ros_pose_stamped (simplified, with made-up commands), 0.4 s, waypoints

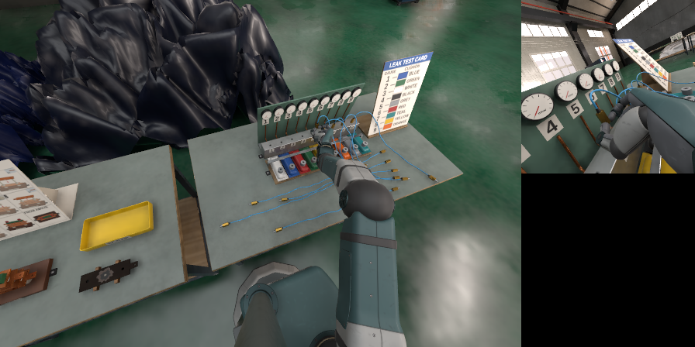R 428 735 929, -14 93 -34, 98 19 11, 0, tips 21 39 107, 18 62 108, 7 45 62. Base. Head 70 60. Camera -37 236 1565, 17 47 -87, 94 -34 0
pose: {position: {x: 0.4284, y: 0.7355, z: 0.9289}, orientation: {x: -0.497, y: -0.651, z: -0.400, w: 0.411}}
gripper: {position: 0.0000}
thumb: {thumb_x: 0.0208, thumb_y: 0.0385, thumb_z: 0.1067}
index: {index_x: 0.0178, index_y: 0.0618, index_z: 0.1080}
middle: {middle_x: 0.0066, middle_y: 0.0454, middle_z: 0.0621}
base: {forward: 0.0000, left: 0.0000, turn_left: 0.000}
head: {pan: 1.226, tilt: 1.046}

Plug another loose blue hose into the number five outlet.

pose: {position: {x: 0.4039, y: 0.6864, z: 0.9643}, orientation: {x: -0.562, y: -0.621, z: -0.328, w: 0.437}}
thumb: {thumb_x: 0.0208, thumb_y: 0.0557, thumb_z: 0.0945}
index: {index_x: 0.0213, index_y: 0.0461, index_z: 0.0981}
middle: {middle_x: 0.0066, middle_y: 0.0453, middle_z: 0.0627}
base: {forward: -0.0001, left: 0.0000, turn_left: 0.000}
